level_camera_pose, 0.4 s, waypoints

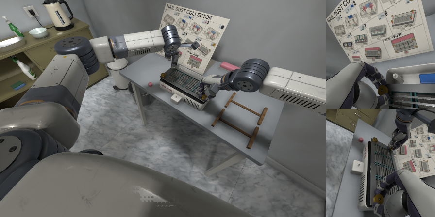R 187 428 374, -1 100 2, -42 -2 91, 16, tips 15 31 124, 24 61 125, 6 63 126, -9 40 59, -21 40 54. L 59 429 600, 0 100 2, -16 2 -99, 16, tips 17 -32 124, 24 -62 125, 6 -63 125, -9 -41 58, -21 -41 53. Base. Head 23 54. Camera 521, 0 81 58, 100 0 0
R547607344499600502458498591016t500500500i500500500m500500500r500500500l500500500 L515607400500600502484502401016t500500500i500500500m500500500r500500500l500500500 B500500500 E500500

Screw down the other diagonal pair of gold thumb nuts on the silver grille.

R547607343500600501524499597003t500502499i499497499m500495498r499503498l500501499 L515607400503600502425503434002t496493498i499500500m499505498r499499499l500499498
